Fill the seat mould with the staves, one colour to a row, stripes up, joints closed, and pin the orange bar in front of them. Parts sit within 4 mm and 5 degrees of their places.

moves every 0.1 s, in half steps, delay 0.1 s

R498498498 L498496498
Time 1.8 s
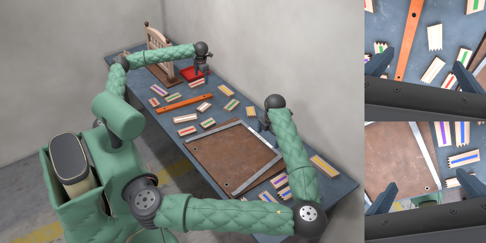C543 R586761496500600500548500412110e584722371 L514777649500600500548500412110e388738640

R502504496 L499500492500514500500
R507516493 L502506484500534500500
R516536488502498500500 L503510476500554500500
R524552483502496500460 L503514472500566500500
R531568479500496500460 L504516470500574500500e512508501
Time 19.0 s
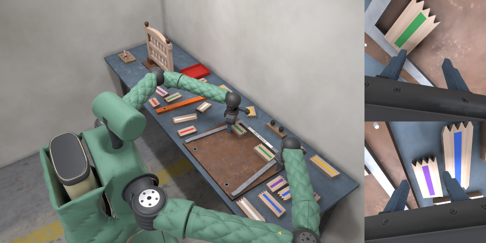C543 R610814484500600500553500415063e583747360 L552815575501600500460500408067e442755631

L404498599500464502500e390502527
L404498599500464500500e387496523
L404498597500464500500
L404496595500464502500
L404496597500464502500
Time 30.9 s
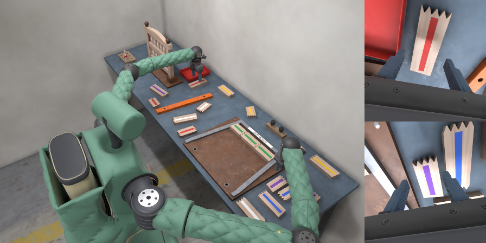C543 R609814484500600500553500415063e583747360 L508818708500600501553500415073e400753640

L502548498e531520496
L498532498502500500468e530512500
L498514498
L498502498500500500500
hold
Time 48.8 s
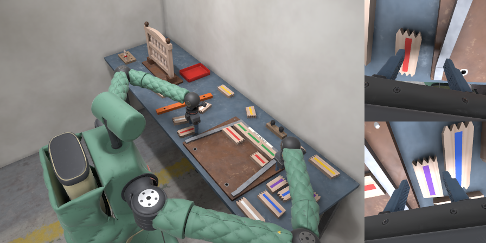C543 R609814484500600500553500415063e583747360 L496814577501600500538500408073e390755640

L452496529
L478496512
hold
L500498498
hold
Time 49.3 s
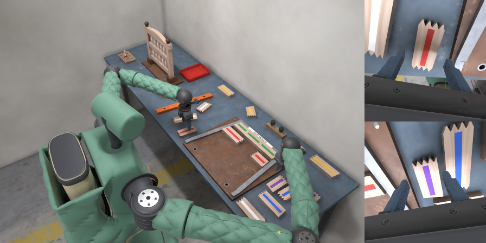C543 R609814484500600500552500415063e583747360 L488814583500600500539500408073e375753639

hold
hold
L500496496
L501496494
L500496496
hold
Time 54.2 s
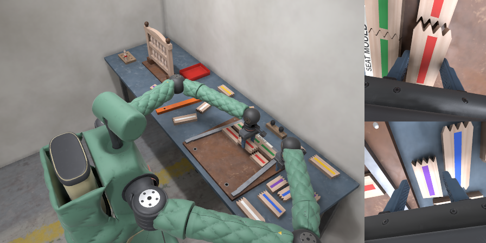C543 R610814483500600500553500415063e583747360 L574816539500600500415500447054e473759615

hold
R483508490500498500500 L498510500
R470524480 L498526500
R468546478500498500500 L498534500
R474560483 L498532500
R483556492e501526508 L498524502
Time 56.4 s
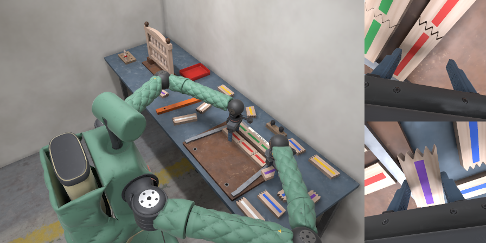C543 R595813489500600500533500406054e584747364 L554815560501600501452501412084e448759629

R437498577500552500500e516510586 L408496598498430502500e385502535
R437498577500552500500e514510588 L408496598500430500500e384502529
R437496577502552500500e510512590 L408498600500430500489e385498523
R437496577502554500500e507512591 L408498600500430500500e385494517
R441498576500552500500 L410496596500432500500e392492509
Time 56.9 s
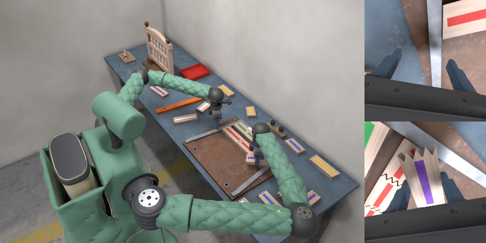C543 R579813511500600500484500401054e588747385 L530815587500600500516500401083e414757638

R439498575500552500500 L410494596500430500500e395492504
R439498575502554500500 L410496596500430500500e393490500
R439496573502552500500 L410496596500430500500e400490494
R439496573502552500500 L412494596500430500500e404486491
R437498575500550500500 L410496598500430502500
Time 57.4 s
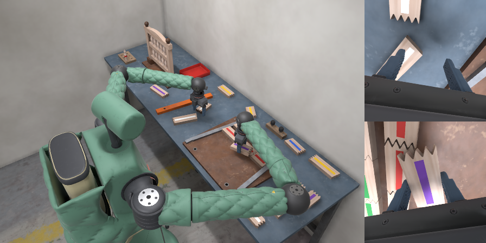C543 R562813532500600500440500420054e588749408 L506815614501600500573499432073e382753639

R441498574500544500500 L410496596500432502500
R443500570502532500500 L410496598502430500500
R446502566502520500500 L408494598502430500500
R451504561 L410494594500432500500
R455506553500502500500 L412496594500432500500
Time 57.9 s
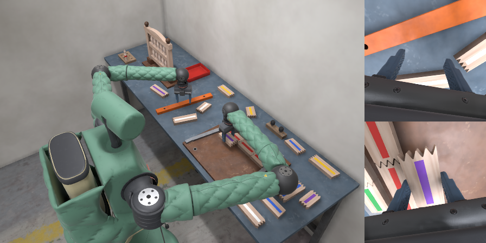C543 R546814552500600500416500446054e585751431 L481814641500600500600500491073e355749634

R465506540 L410496598502430500500
R477502525 L410494598502430500500
R489498511 L410494596500436500500
L413494592500446500500
R500498498 L417494589502464500500
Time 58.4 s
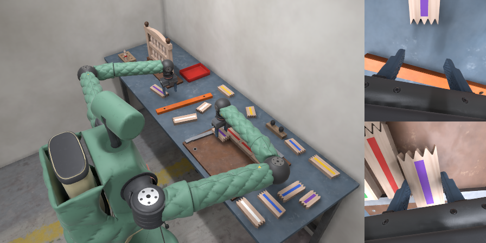C543 R539816562500600500415499447054e581753443 L458814668500600500586500552073e338745628

L424496580502482500500
L442496562
L459496543
L479496522
hold
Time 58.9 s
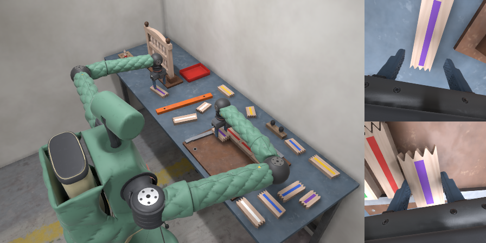C543 R539816562499600500415499447054e581753443 L439814688501600500575500566073e330742624

hold
hold
hold
hold
L501494494
hold
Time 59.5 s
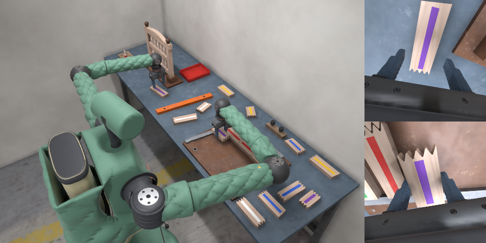C543 R539816562499600500415499447054e581753443 L439814688500600500575500566073e330742624

hold
hold
R500520496500502498500 L500514498
R504540496 L500534496500500502500
R514540504 L500552496
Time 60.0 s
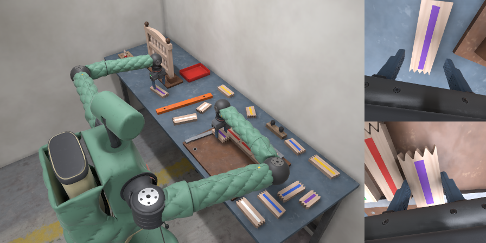C543 R539819562500600500415500448054e581754443 L439816688500600500575500566073e330742624

R519526510 L502558498500500500500
R517512510 L500550498
R509502507502500500530 L498536498500500500468
R504498502 L498516498
hold
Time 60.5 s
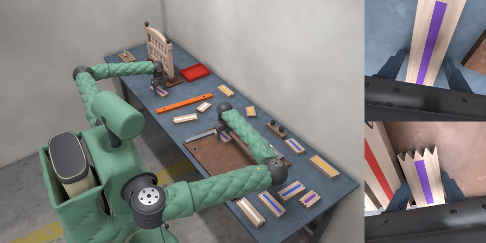C543 R542825564500600500415500448068e580757444 L440830688499600500575501566073e333744625

hold
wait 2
R498496498 L498492498
R496484496 L498470498
R497470492500502500500 L503444494500502498500
R509454477500508500500 L515424478500512498500
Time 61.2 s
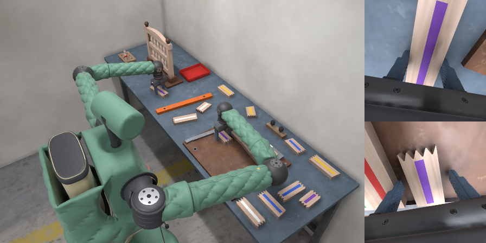C543 R542824564500600500415500448084e580757444 L440828688499600500575501566054e333743625

R527446459500516500500 L531418455500526500500
R554460436500528500500 L555442424500544502500
R572484420500536500500 L574474400500558500500
R575498412500540500500 L579494391500564500500
R575498412500540500500e516500415 L579496393500566500500
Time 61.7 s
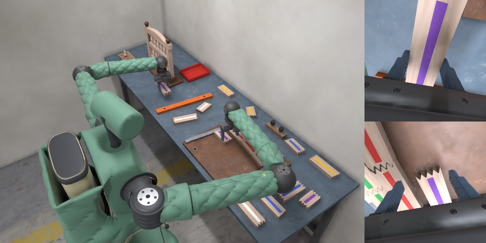C543 R553815551500600500406500465084e585752429 L451813673500600500592500540054e334743626

R575496410500540500500e512498415 L579498391500566500500
R577496410500540500500e510498413 L579496391498566500500
R577496408500540500500 L582496389498566500500e573522531
R575498410500540500489e502506416 L582498389500566500500e581516532
R575492412500540500500e499506419 L581492391500564500500e587510528
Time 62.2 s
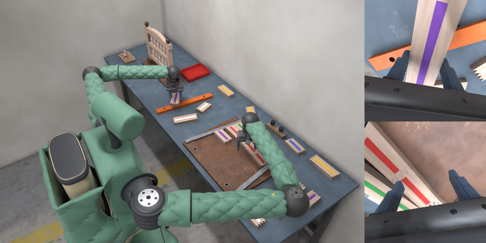C543 R573815528500600500400500503084e589751402 L472814643499600500598501479054e347748632

R575502408498540500500e497510423 L580500389500566500500e593522527
R577494412500540500500e493500423 L579496393498566500500
R575496412500540500500 L579496391498566500500
R575496410500540500500 L580496389500564500500
R575498412500540500500 L577498392500564500500
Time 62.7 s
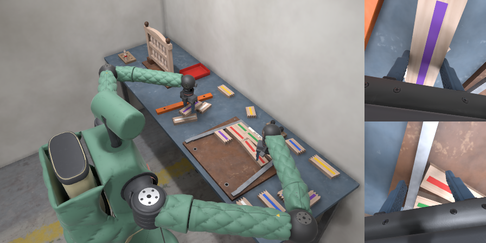C543 R594814504500600500408500540073e587751377 L495813614500600500567500425054e371751638

R577496412500540498500 L579496393500564500500
R577496410500540498500 L582496389500566498500
R575496410500540500500e486496446 L582496389498566498500e635522496
R575496410500540500500 L582496389498566500500e640512490
R575496412500532500500 L582496389500566500500
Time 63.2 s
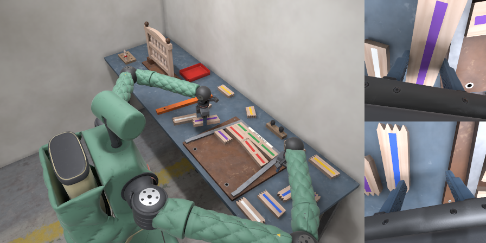C543 R615815481500600501429500571073e582750358 L516814585500600500512500401054e402757640

R570496418500522500500 L579494391500564498500
R563496423498514500500 L579496393500564498500
R559496430 L579496393500566500500e638508460
R545496447 L577496390500566500500e637504452
R528496465 L579496393498564500500e631506445
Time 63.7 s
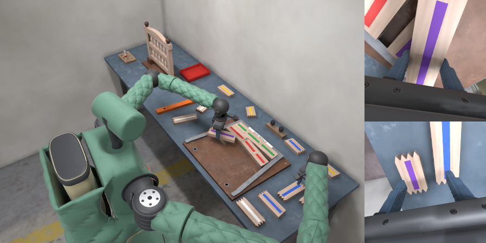C543 R634814459500600500444500583073e578750345 L538814555499600500452500412054e439759632

R512494483500500498500 L577498394498560498500e624512438
L574500398500550498500e619510433
L570504402500534498500e611510430
L565508411498516498500e597510433
L548506433e571516444
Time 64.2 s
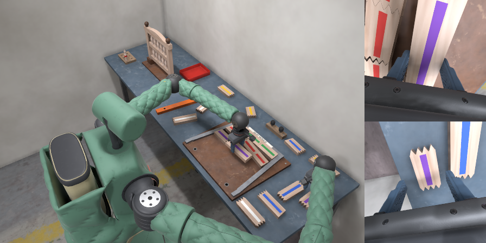C543 R638814454500600500444500583073e577750343 L561815524499600500415500447054e475760613

L534502454e549512459
L515500478500500500500e529508475
L503498494500500500500
hold
hold
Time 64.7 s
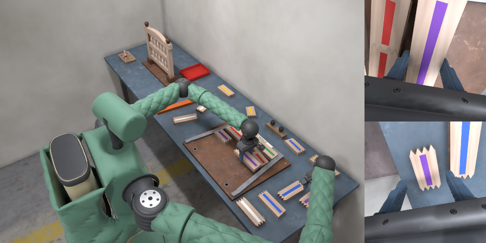C543 R638814454500600500444500583073e577750343 L568816516499600500415500448054e482761608

hold
hold
hold
R496496504 L496498504
hold
hold
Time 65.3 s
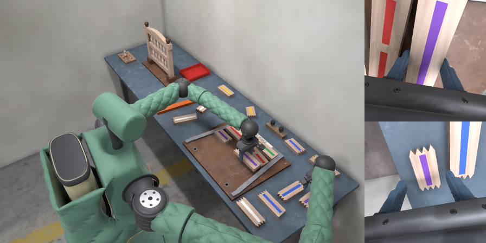C543 R638814454500600500444500583073e577750343 L568816516500600500415500447054e481761608

R498496500
hold
R498504500 L496506500
R500520502 L494528499
R500540504 L500542504
R500554504e508522521 L513536510
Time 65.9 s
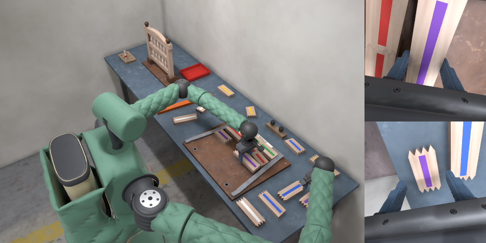C543 R638818455500600500444500583073e577750343 L567821516500600500415500447054e481763608

R500556502e508520521 L519520510500500498500
R498544502 L513508508
R496526502500500500468 L505502505500500500530
R498508500 L502496502500500500500
hold
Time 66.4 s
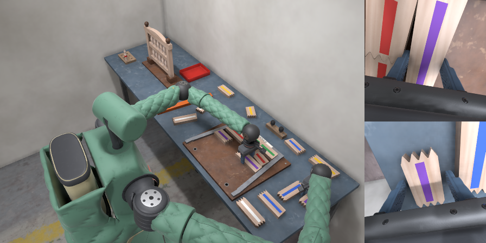C543 R638830455500600500444500583068e577754345 L571825518500600500415500447059e481766607

R498496502
L498498502
hold
R498486500 L496490500
R498468500 L492474499
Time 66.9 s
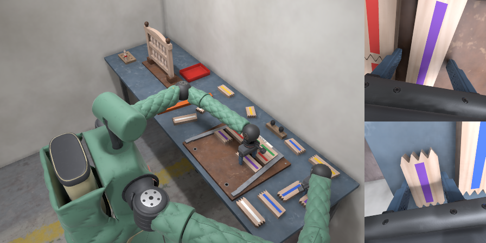C543 R638830455500600500444500583054e577755345 L571825518500600500415500448084e481766607

R493444505500496500500 L495456509500490500500
R484422514500490500500 L502448534500468500500
R466422534500480500500 L511454562500446500500e484482516
R440450561500466500500 L515474580500432500500
R424478580498454500500 L518490591500424500500
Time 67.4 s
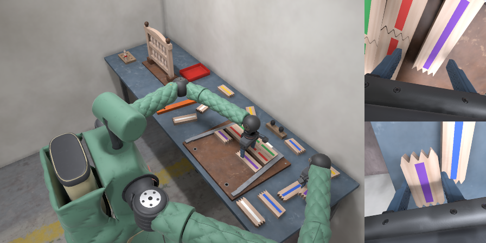C543 R633815460500600500435500576054e578750345 L572815527500600500433500426084e479761610

R417492587498448500500e523500561 L517498593500422500500
R417496587500448500500e523502565 L520498591500422498500
R417496585502450502500e521506565 L518496589500422498500
R415494587502448502500 L518494589500422500489
R415496589500448500500 L518496591500422500500
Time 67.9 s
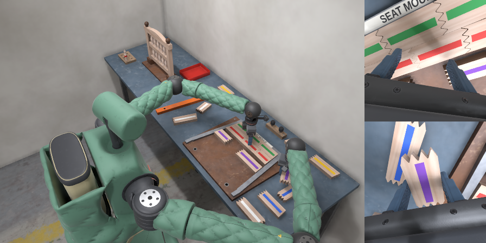C543 R612813483500600500407500538054e583749358 L578815552500600500501500400084e470762617

R415498587500450500500 L518496591502422500500e489504507
R417496587500450500500 L518496591502422498500e491504505
R415496587500448500500 L518494591500422498500e494506503
R417496587500448500500 L516496590500424500500e496504502
R415496587500448500500 L518496591500422500500e502504498
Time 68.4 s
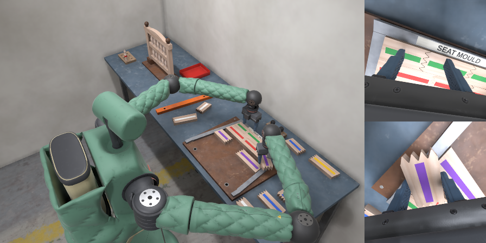C543 R590813507500600499400500490054e587750379 L583814576500600500567500426073e465762620

R415496589502448500500 L520496591500420498500e504506496
R417498585502452500500 L520496591502424498500
R420500581500462500500 L519494597502426500500
R425502576500474500500e494510598 L520494601500440500500
R429506572e491512594 L522494605500464498500
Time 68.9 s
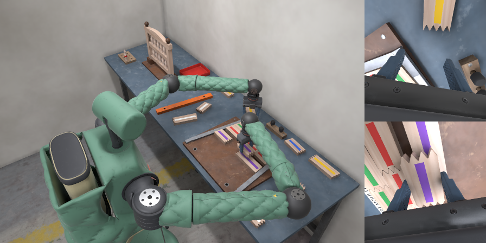C543 R568814530500600500413500450054e589751403 L589814602500600500599500488073e463762621

R441508559500496500500e491512577 L521496593502484498500
R455506543 L516496572
R473502525 L511496544
R489496509 L504492519
R496496500502500500500
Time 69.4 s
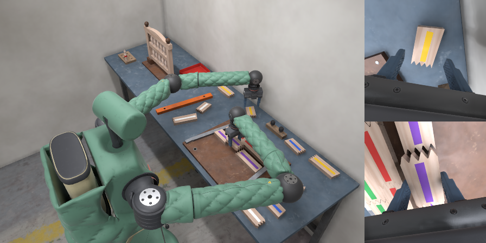C543 R556816543500600499415500447054e587751421 L593814622500600500600500500073e466761619

hold
hold
hold
hold
R500498496 L503496494
hold
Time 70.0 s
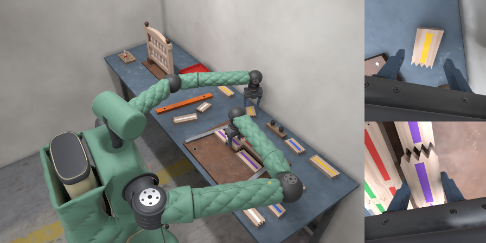C543 R556816543500600500415500447054e587752421 L593814622500600500600500499073e466760619

hold
hold
R498510498 L498514498
R498526496 L498534496
R498536496 L498552496e520526484
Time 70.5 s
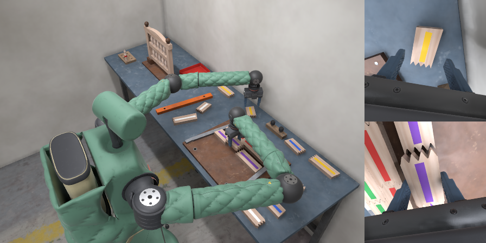C543 R556817543500600500415500447054e587752421 L594815622500600500600500499073e466761619

R498534498 L498558498
R498524498 L498550498
R498514498500500500530 L498536498498500500468
L498514496
L498502496500500500500
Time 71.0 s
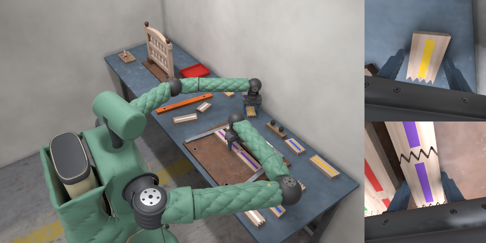C543 R556825543500600500415500447060e586757421 L594829622500600500600500499073e466767618

hold
R498494496 L500492498
R496480496 L500476498
R499464494500504500500 L498454496
R520450486500524500500 L494430485500508500500
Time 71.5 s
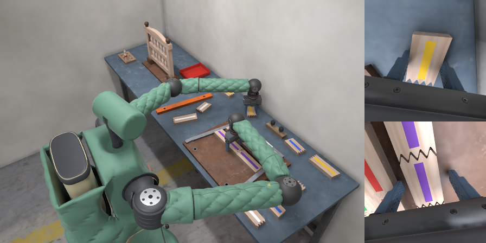C543 R556824542500600500415500447084e587756421 L594828622500600499600500499054e466767618

R547448479500546500500 L492418469500520500500e510466499
R570464474502562500500 L485436440500540500500
R584486470502574500500 L478464413502558500500
R588498468500578500500e504504470 L476490398500568502500
R588498470500580500500 L476496396500570502500e509510493
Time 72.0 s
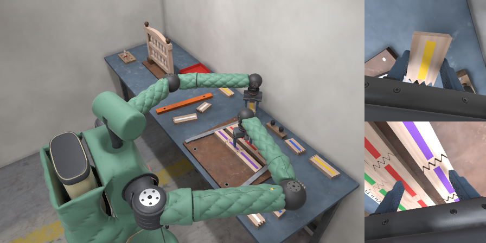C543 R569815537500600500401500488084e588752412 L591813610501600500596500472054e464760621

R584496472500578500500 L476498398498570500500e509506493
R586496470500578500500 L474494398498570500500
R582498467500576500500 L474500398500568502500
R584496468500578500489 L475498400500568500500
R584496470500578498500 L475496400500568500500
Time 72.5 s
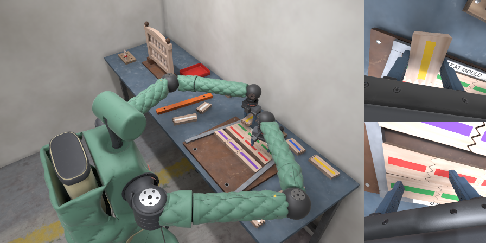C543 R595815529499600500423499564084e589752401 L583813581500600500554500416054e463761621

R586498470498578498500 L474496398500570500500e524506485
R586496470498578500500 L474496396500570502500e530500481
R584496472500576500500 L475496402500568502500e533500480
R586496470500578498500 L475498400498568500500
R586496470500578498500 L474496398498570500500
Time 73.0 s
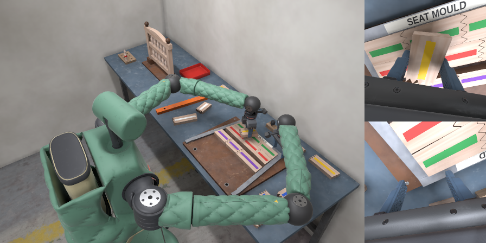C543 R616815522499600500478500598073e589752398 L577813557500600500499500400054e467760619

R586496470500578498500 L474496398500570500500
R586496470500578500500 L473496400500568500500
R584496472500578500500 L473496402500568500500e542504469
R584496472498578498500 L473498402500566500500e544498467
R586496470498574498500 L473500400500556500500
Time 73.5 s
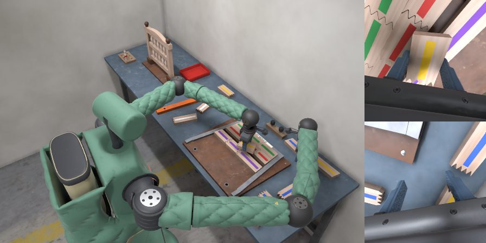C543 R640815514499600501550500587073e589753397 L571813530500600500438500422054e476761613

R594496469500568498500 L474500398498546500500
R600496468500546498500 L473504400498528500500
R599494467500522498500 L474506410500512500500
R580494473500508498500 L480506431
R554494482 L486504452
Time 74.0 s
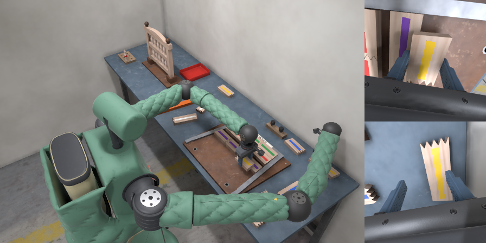C543 R669815504499600500586500551073e588753405 L564815501500600500415500448054e489763601

R525494493 L491500477
R504494498
hold
hold
hold
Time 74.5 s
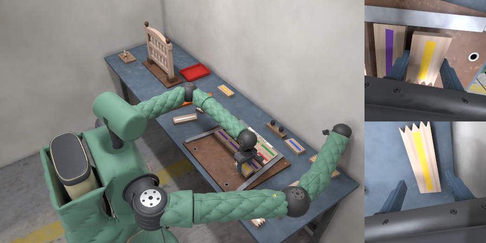C543 R674815502500600500586500552073e588752407 L563815497500600500415500448054e490763600

hold
R496496502
R496494504 L496496504
R496494504
hold
L498498500
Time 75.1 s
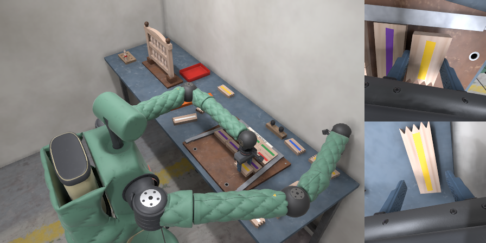C543 R674814503500600500586500552073e588752407 L563815497500600500415500448054e490763600

hold
R496502500 L498504500
R496510502 L498520500
R496524502498500500500 L500534502
R498538502 L502540502
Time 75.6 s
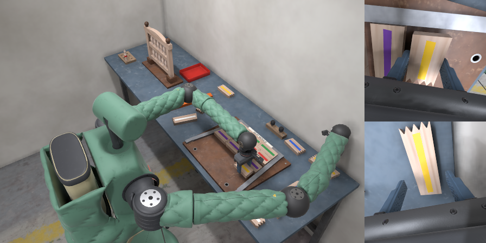C543 R673816503500600500586500552073e588753407 L563819497500600500415500448054e490765600

R498546502 L507534505e501520494
R496544500 L515518508e503510494
R496534498 L517504510e505504495
R498522498 L509498505
R496516500500500500468 L504498502500500500530
